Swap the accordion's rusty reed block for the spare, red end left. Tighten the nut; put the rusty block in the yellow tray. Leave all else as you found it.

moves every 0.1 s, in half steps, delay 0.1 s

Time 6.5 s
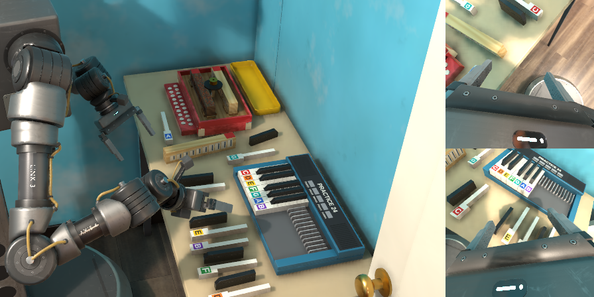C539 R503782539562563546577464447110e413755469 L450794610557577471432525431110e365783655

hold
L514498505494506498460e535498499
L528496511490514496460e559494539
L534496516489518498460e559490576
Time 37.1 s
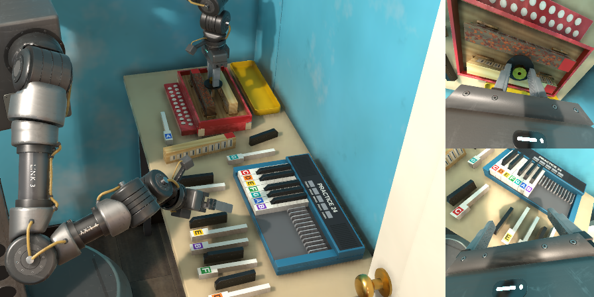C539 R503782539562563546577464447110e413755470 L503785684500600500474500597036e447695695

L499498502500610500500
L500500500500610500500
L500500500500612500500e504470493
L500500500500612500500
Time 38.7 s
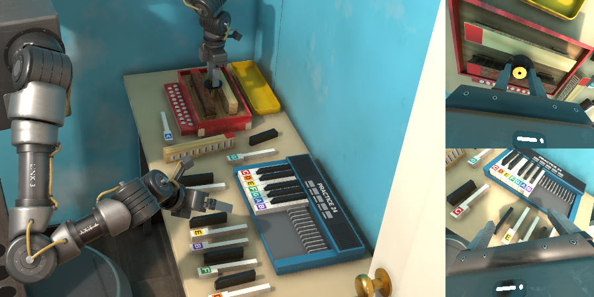C539 R503782539562563546577464447110e413755470 L502785684500600500526500403036e448687694

L500500500500610500500e502500501
L499500502500610500500e500506506
L500498503500612500500e502502504
L500500500500612500500e498502499
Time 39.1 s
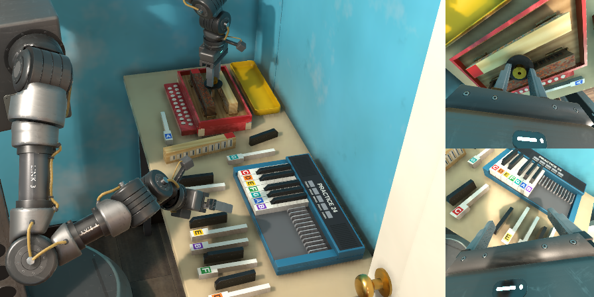C539 R503782539562563546577464447110e413755469 L502785684500600500442500418036e447687694

L498502499500612500500
L500500500500612500500e502498501
L500498500500610500500
L500500500499612502500
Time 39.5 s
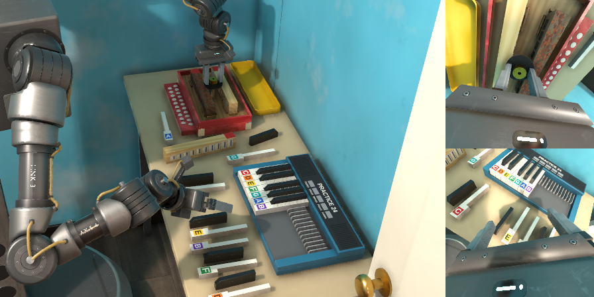C539 R503782539562563546577464447110e413755469 L503785684500600500403500474036e448686694

L500498500499588502500
L500498500500546500500
hold
hold
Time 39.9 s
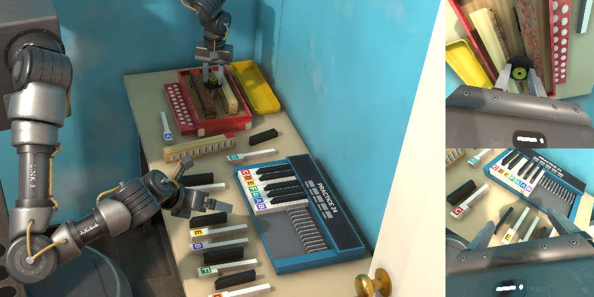C539 R503782539562563546577464447110e413755469 L502785684500600500403500524036e448684692

L500500500500500500464
hold
hold
hold
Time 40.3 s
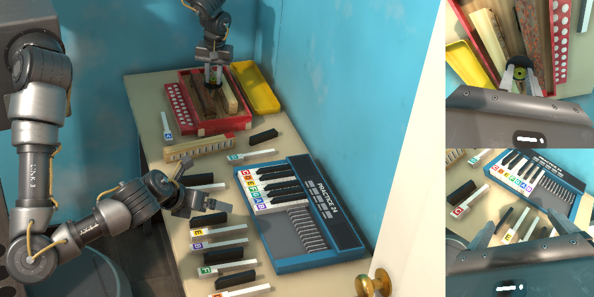C539 R503782539562563546577464447110e413755469 L503785684500600500403500524025e448684692

L498500499500476500500
L498500499500432500500
L500500500500400500500
L500500500500386500500
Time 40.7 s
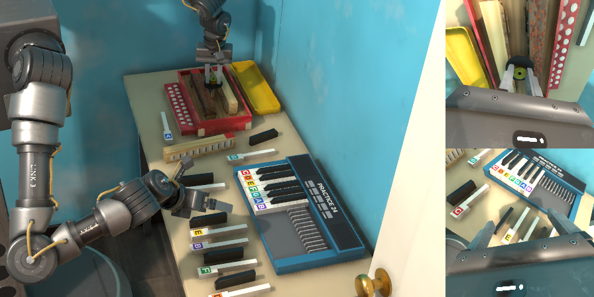C539 R503782539562563546577464447110e413755469 L503785684500600500401500485025e448686693

L498498499500384500500
L498498499500384500500
L498498499500386500500
L498498499500384500500
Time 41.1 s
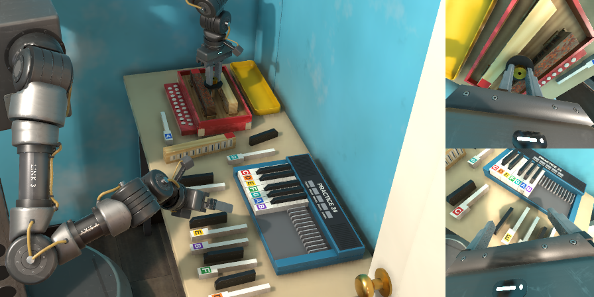C539 R503782539562563546577464447110e413755469 L503785684500600500443500417025e447691695

L498498499500386500500
L498498499500386500500e497510503
L498498499500386500500e496502502
L498496499500384500500e496496502
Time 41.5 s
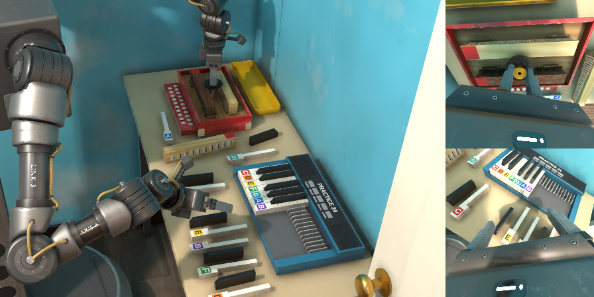C539 R503782539562563546577464447110e413755469 L503785684500600500510500401025e447694695

L498496499500386500500e499496502
L498496499500386500500e499496502
L498496499500386500500e499496502
L498496499500384500500e499498502
